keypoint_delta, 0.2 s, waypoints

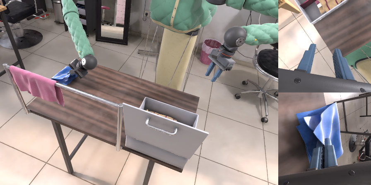R -361 845 1007, -69 68 26, -64 -73 24, 3. L 403 582 752, -18 98 -8, -40 0 91, 36. Camera 1653, 7 69 72, 100 -10 0

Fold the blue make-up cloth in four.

R508514497494496501491487502 L500500500
